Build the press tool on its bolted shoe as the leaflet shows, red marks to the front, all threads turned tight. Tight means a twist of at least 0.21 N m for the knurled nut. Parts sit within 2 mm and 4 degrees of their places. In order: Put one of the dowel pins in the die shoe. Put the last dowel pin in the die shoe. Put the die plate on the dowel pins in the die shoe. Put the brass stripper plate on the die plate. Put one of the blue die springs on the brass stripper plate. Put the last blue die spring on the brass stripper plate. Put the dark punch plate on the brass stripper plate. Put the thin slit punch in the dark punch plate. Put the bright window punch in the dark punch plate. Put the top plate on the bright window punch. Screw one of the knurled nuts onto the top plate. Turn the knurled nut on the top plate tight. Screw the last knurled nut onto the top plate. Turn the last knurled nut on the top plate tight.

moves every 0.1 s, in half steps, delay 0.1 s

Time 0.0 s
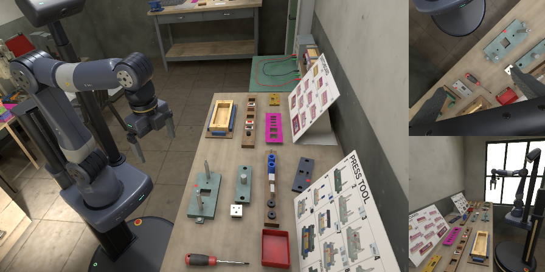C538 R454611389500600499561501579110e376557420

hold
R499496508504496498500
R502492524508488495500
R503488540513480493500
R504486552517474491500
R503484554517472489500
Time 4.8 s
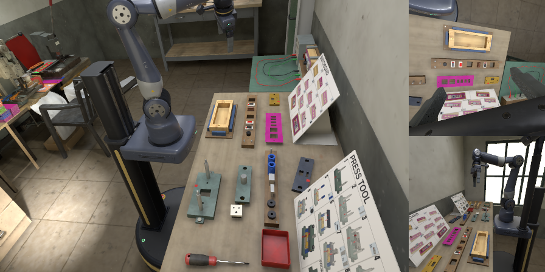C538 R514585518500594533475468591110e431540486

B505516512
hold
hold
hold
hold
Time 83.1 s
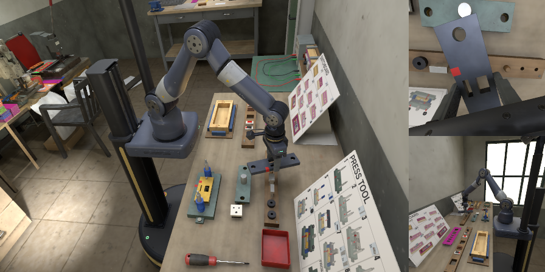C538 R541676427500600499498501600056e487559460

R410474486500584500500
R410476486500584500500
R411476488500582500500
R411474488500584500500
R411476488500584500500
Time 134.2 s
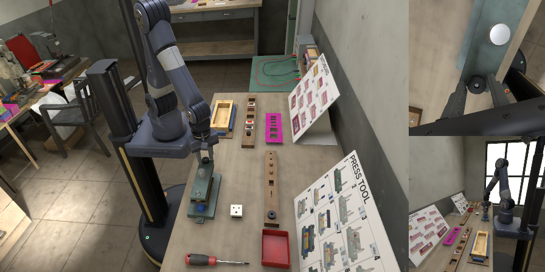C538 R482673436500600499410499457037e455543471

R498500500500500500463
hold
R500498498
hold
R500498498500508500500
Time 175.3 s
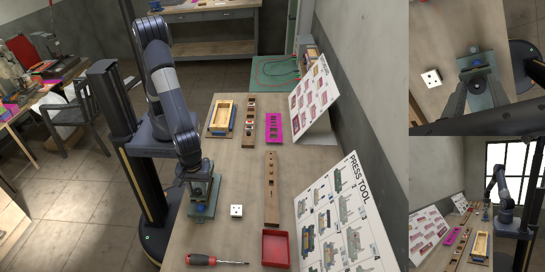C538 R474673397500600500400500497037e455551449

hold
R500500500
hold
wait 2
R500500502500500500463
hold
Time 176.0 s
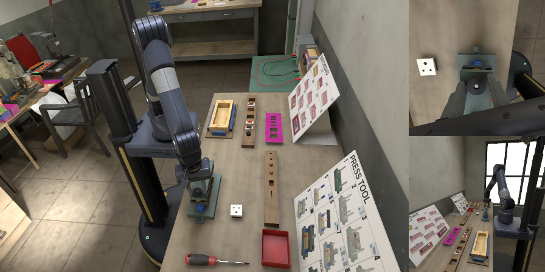C538 R474673397500600500401500487036e455551449

hold
R500498500
hold
hold
R500498500498524500500
R500498500500568500500
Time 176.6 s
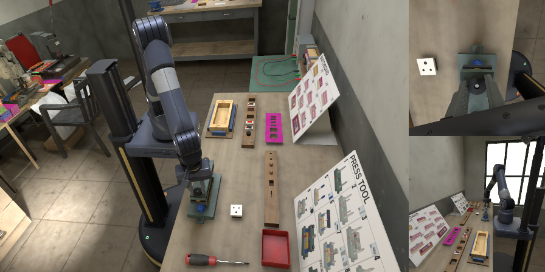C538 R474673397500600499400500494028e455551449

R500498500500600500500
R500498500500610500500
R500498500500608502500
R500498500500610502500
R500498500500612500500
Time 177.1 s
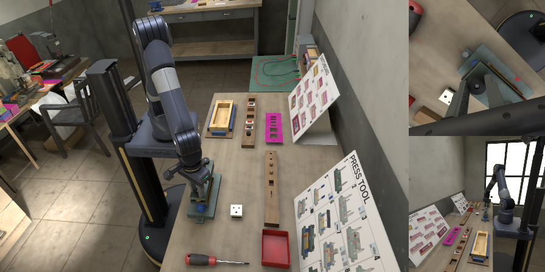C538 R474673397499600500440500580028e456551449

R500498500500612500500
R500498500500610500500
R500500500500610500500
R500500500502612500500
R500500500502610500500
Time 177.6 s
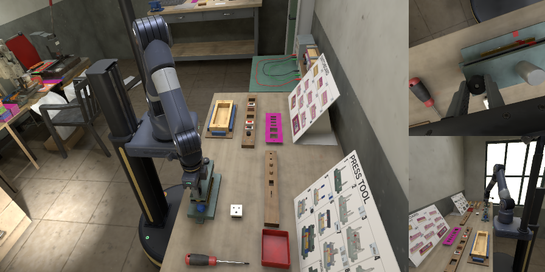C538 R474673398500600500541500591027e456551449

R500500500500608500500
R500500500502610500500
R500500500502612500500
R500500500500612500500
R500500500500612500500
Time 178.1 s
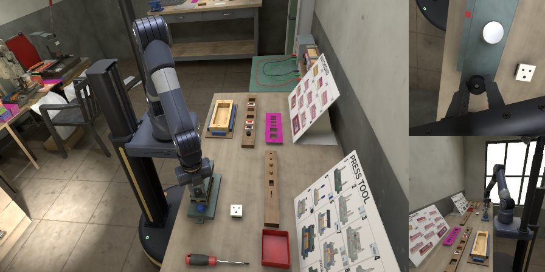C538 R474673398500600500599500512027e455551449

R500498500502610500500
R500498500500612500500
R500498500500612500500
R500500500500612500500
R500500500500612500500
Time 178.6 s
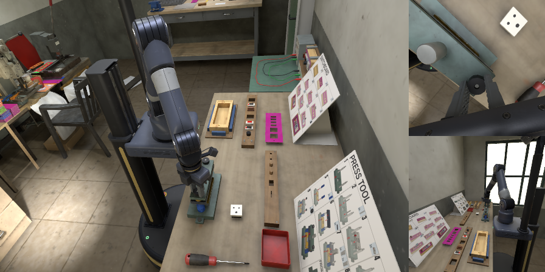C538 R474673398501600500560499420027e455551449

R500500500502612500500
R500500500502610500500
R500500500502610502500
R500500500502612502500
R500500500500608500500
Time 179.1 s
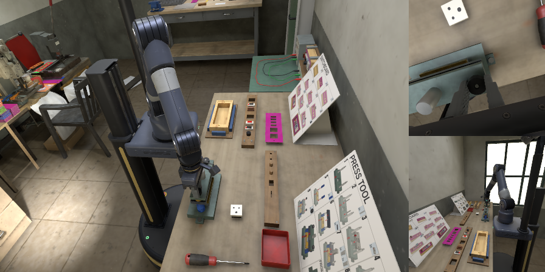C538 R474673397500600499460500408027e455551449

R500500500500608500500
R500500500500588500510
R500498500500540500500
hold
hold
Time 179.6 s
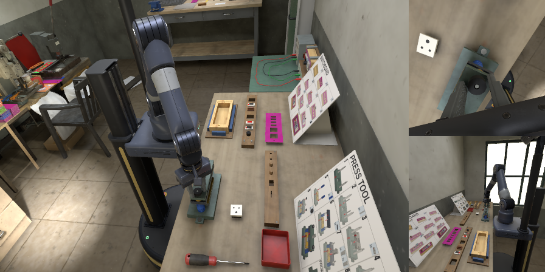C538 R474673397500600499416500446037e455551449

R500500502500476500500
R500500502500432500500
R498500502500400500500
R498500500500390500500
R500500500500390500500
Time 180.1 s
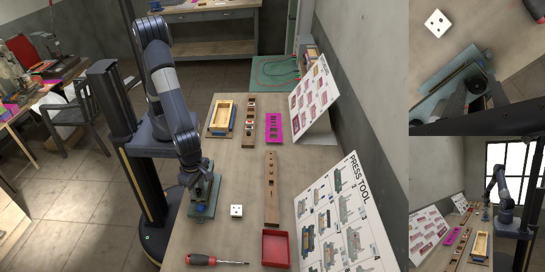C538 R474673397500600499465500406037e455551449

R500500500500388498500
R500498502500390498500
R500498502500390500500
R500500500500390500500
R500500500500390500500
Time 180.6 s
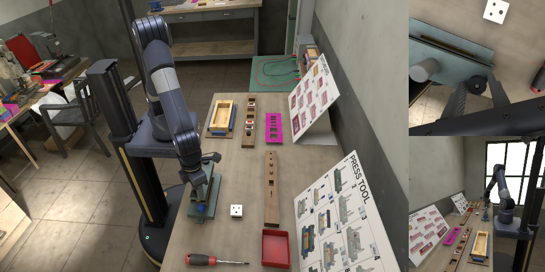C538 R474673397500600500564500424037e455551449

R498500500500390500500
R500498502500390498500
R500498502500392498500
R500500500498390500500
R500500500498388500500
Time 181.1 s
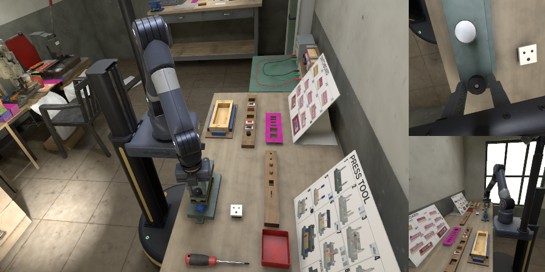C538 R474673397500600500599500517037e456551449

R498500502500390500500
R498498502500390500500
R500500500500392500500
R500500500500390500500
R500500500500390500500
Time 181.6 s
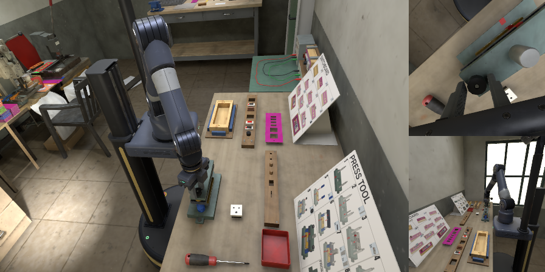C538 R474673397499600500535500594037e456551449

R500498500500390498500
R500498500500392498500
R500498500500390500500
R500500502498390500500
R500500502498390500500
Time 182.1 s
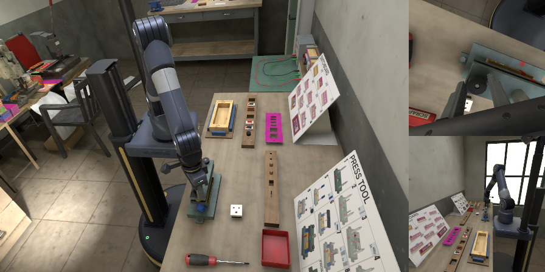C538 R474673397500600500437500578037e456551449

R498500500500388500500
R500500500500390500500
R500500500500388498500
R500498502500414498500
R500498500500460500500
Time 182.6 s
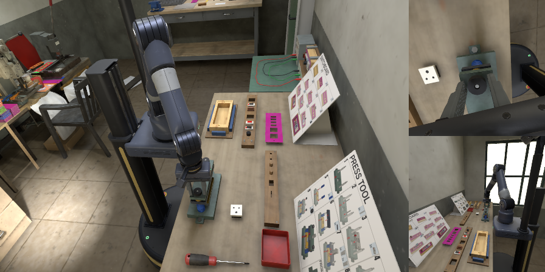C538 R474673397500600500400500491037e455551449

hold
hold
R498500502
R498500502500500500463
hold
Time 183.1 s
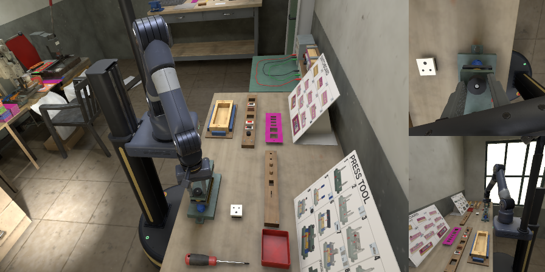C538 R474673398500600500401500486036e456551449

hold
hold
hold
hold
R498500500500526500500
R498500500500570500500
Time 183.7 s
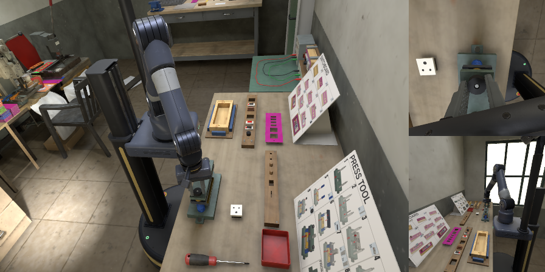C538 R474673398500600500400500494029e456551449

R498500500500600500500
R498500500500610500500
R498500500500612500500
R498500500500610500500
R498500500500612502500
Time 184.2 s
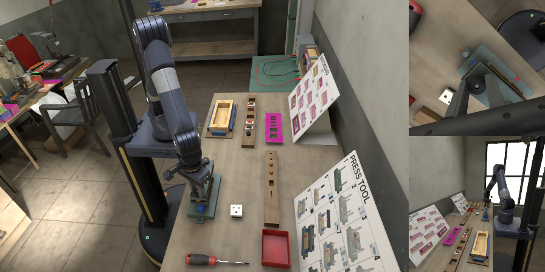C538 R474673398500600500441500581029e455551449

R498500500500610502500
R498500500500612500500
R498500500500612500500
R498500500500610502500
R498500500500610502500
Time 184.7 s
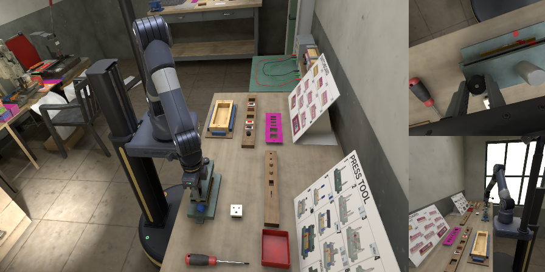C538 R474673397500600499540501592029e456551449

R498500502500610500500
R498500502500610500500
R498500502500610500500
R498500502500610500500
R498500502500612500500
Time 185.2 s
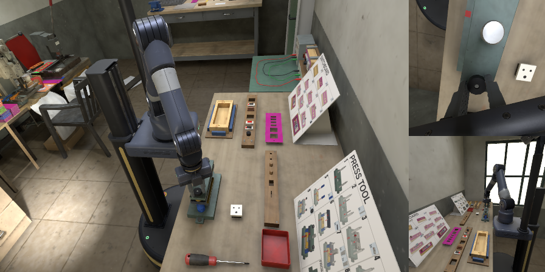C538 R474673397500600500599500512029e456551449

R498500502500612500500
R498500502500612500500
R498500502500612500500
R498500502502608500500
R498500502502612500500
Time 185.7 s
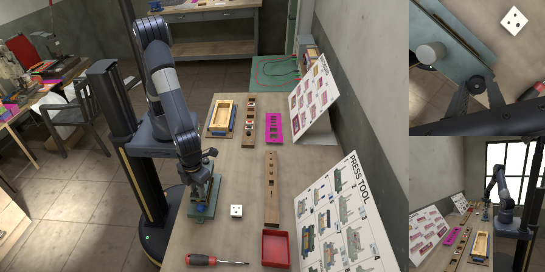C538 R474673397500600500559500420029e455551449

R498500502500610500500
R498500502500610502500
R498500500500610502500
R498500500500610500500
R498500500500610500500
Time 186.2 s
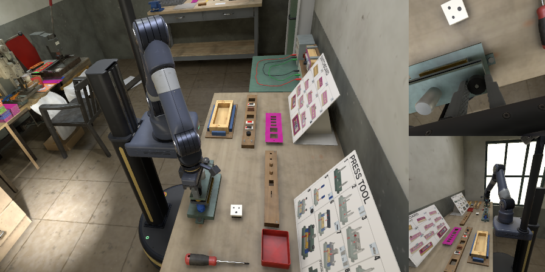C538 R474673398500600499461500408029e455551449

R498500500500612500500
R498500500500584500510
R498500500502542500509
hold
hold
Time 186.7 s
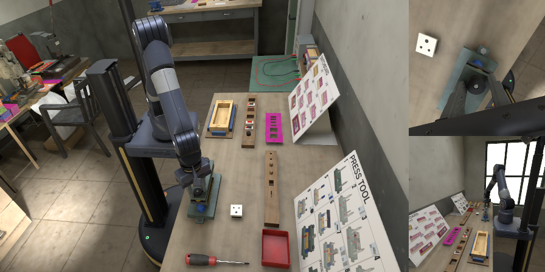C538 R474674397501600500415500447038e455551449

R502498502498474500500
R502498502498430500500
R500498502500400500500
R498500500500388500500
R498500500500392500500
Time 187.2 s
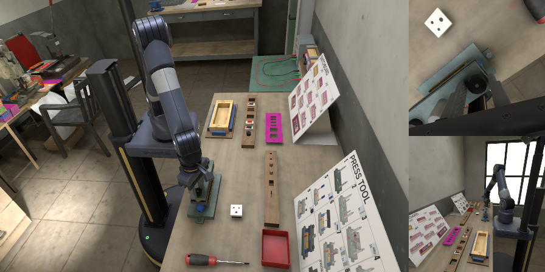C538 R474673398500600500466500406038e455551449

R500500500500392500500
R500500500500388500500
R500500500500388500500
R500498502500388500500
R500498502500390500500
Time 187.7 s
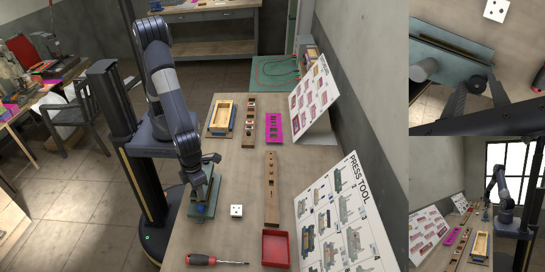C538 R474673398500600500564500423038e456551449

R500498500500390500500
R500500500500390500500
R500500500500388500500
R500500502500390500500
R500500502500392500500
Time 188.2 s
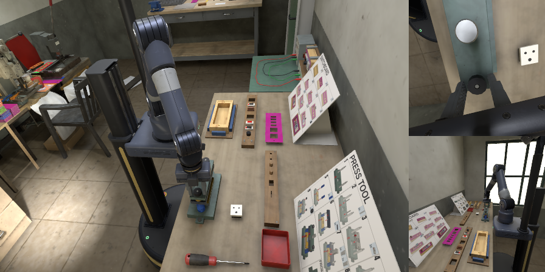C538 R474673398499600500599501517038e456551449

R498498500500390500500
R498498500500390500500
R500500500500390500500
R500500500500390500500
R500500500500390500500
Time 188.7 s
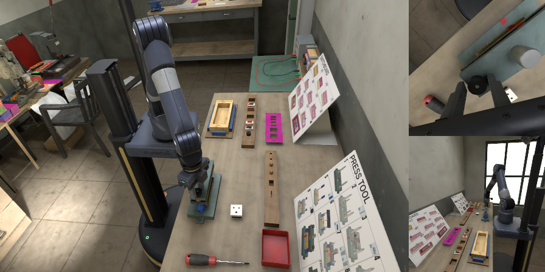C538 R474673397499600499534501594038e456551449

R500500502500392500500
R500500502500390500500
R500498500500388500500
R498498500500388500500
R498500502500390500500
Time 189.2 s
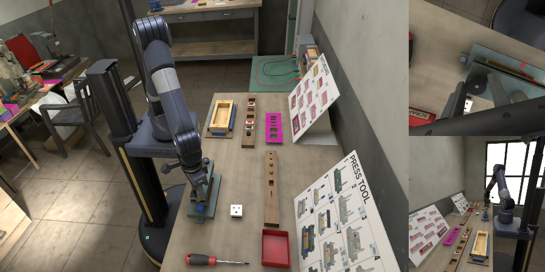C538 R474673397500600499436500577038e456551449

R500500502500390500500
R500500500500388500500
R500498500500388500500
R500498500500416500500
R500500500500460500500
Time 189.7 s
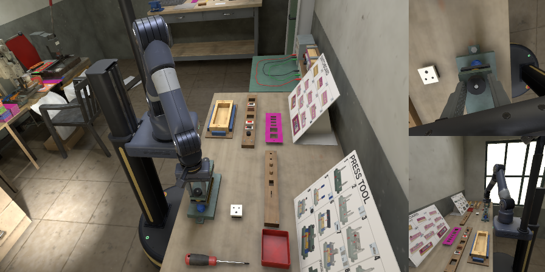C538 R474673397500600500400500491038e456551449

hold
hold
R500498502
R500498502500500498462
hold
R500500500500500500500
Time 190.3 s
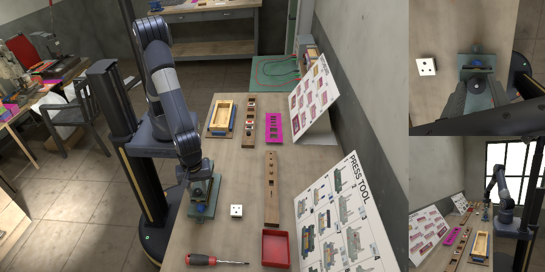C538 R474673398500600500401500486033e455551449

hold
hold
hold
R500500500500526500500
R500500500500570500500
R500500500500600502500
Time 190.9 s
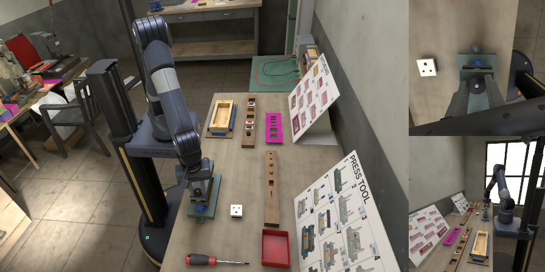C538 R474673398500600500400500502029e455551449

R500500500500608502500
R500500500500610500500
R498500500500612500500
R498500500500608500500
R498500500500610500500
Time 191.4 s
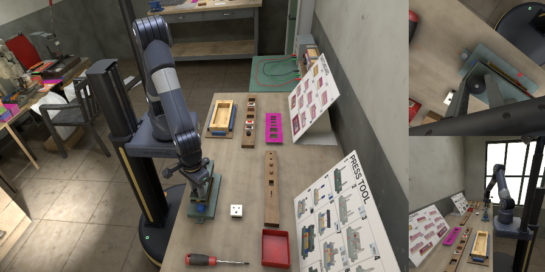C538 R474673398500600499450501587029e456551449

R498500500500610502500
R498500500500610502500
R498500500500610500500
R498500500500608500500
R498500500500610500500
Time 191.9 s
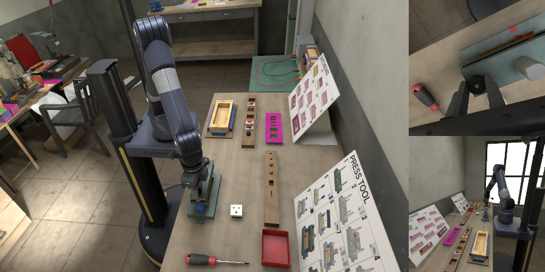C538 R474673397499600499550501587029e456551449

R498500502500610500500
R498500502500612500500
R498500502500608500500
R498500502500610500500
R498500502500612500500
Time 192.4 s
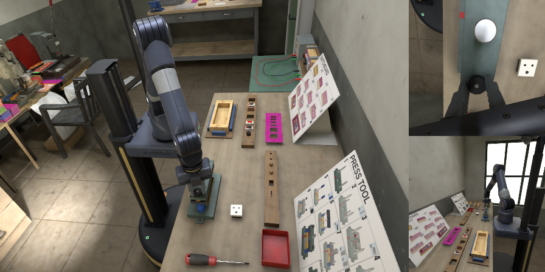C538 R474674397500600500600500501029e456551449

R500500502500610502500
R500500502500612502500
R500500502500610500500
R500500502500612500500
R500500502500610500500
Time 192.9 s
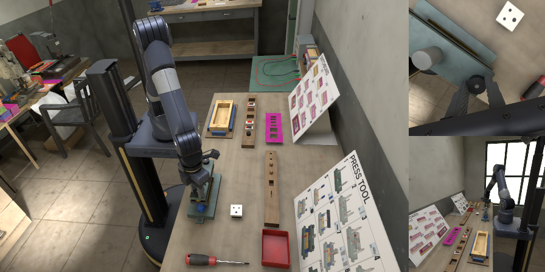C538 R474674397499600500551500414028e456551449

R500500502500610500500
R500500500500612500500
R500500500500612500500
R500500500500610500500
R500500500500610500500
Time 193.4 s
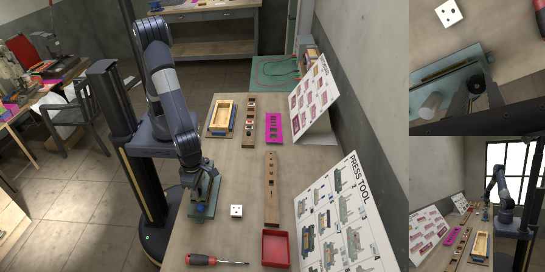C538 R474674398500600500451500413028e456551449

R500500500500586500510
R500500500500540500509
hold
hold
R500498502500474500500
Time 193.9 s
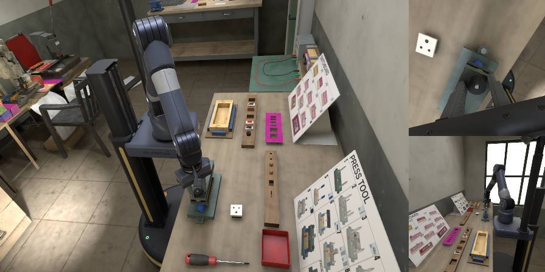C538 R474674397500600500416500446037e456551449

R500498502500430500500
R500500500500400500500
R500500500500392500500
R498500502500390500500
R498500502500390500500
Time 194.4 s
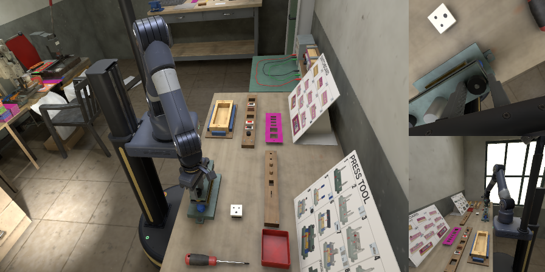C538 R474674397500600500475500403037e456551449

R500500500500388498500
R500498500500390498500
R500498500500392500500
R500500500500390500500
R500500500500390500500
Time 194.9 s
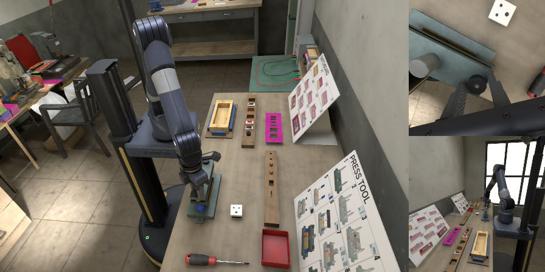C538 R474674397499600500571500430037e456551449

R498500502500388500500
R500498502500390500500
R500498500500390500500
R500500500500390500500
R500500500500390500500
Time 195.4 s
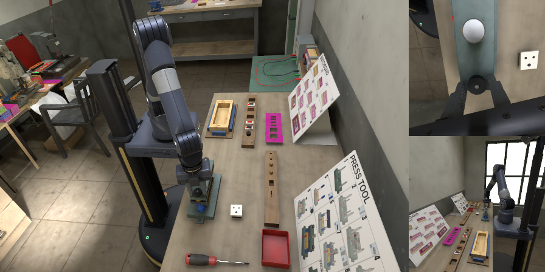C538 R474674397499600499596501527037e456551449

R500500502500392500500
R498500502500390500500
R498498500500416500500
R500498500500458500500
hold
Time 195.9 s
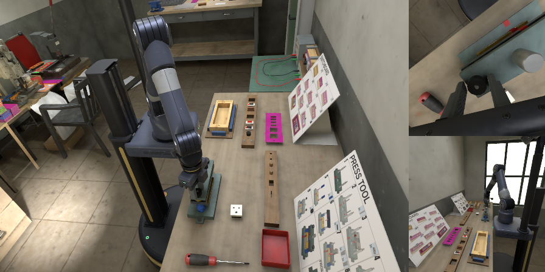C538 R474674397499600499539501592037e456551449

hold
R498500500500500500500
hold
hold
R500500502500500500463
hold
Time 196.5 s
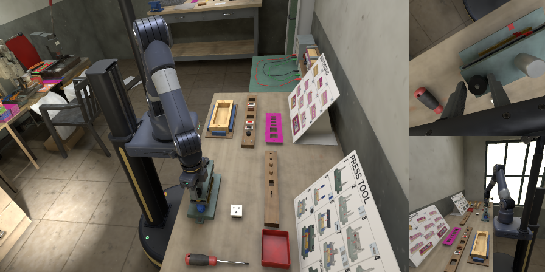C538 R474674397499600499537501593037e456551449

hold
hold
R500498500500524500500
R500498500500566500500
R500498500500594500500
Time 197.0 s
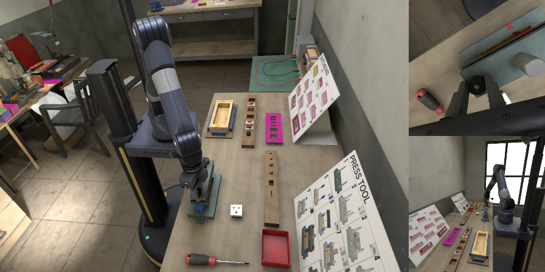C538 R474674398499600499550501586029e456551449

R500498500500600500500
R500498500500604500500
R500498500500604500500
R500498500500602500500
R500498500500602500500
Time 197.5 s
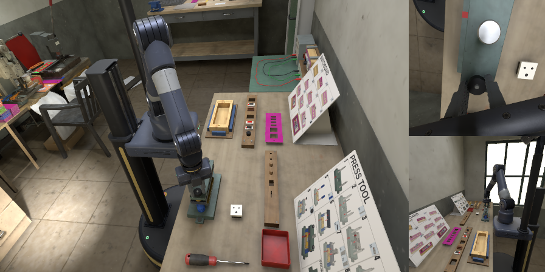C538 R474674398500600500600501508029e456551449

R500498500500604500500
R498498500500604500500
R498498500500592500500
R498498500500574500500
R498498500500558500500
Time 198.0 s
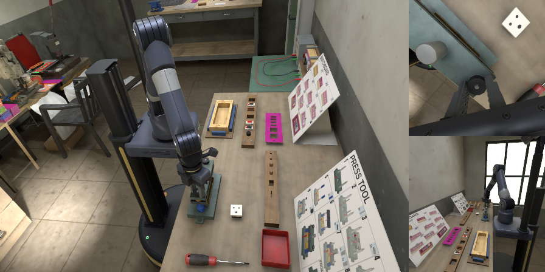C538 R474674398500600500568500427029e456551449

R500500502500554500500
R500500502500544500500
R500500502500530500500
R498500502500520500500
R498500502500518500500
